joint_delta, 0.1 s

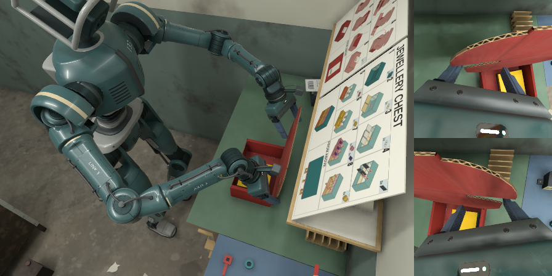R joints 69 31 -73 80 56 -60 30, 643 -122 191, 53 22 -82, 34 -94 -3, 85. L joints 62 28 -59 78 51 -67 24, 646 127 191, 52 -22 -83, -33 -94 5, 85. Torso joints 453. Base. Camera 677 -551 1041, -29 52 -81, 93 35 -11

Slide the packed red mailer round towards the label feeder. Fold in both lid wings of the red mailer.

R502488500491499494505500 L503491497497495492508500 B500500500
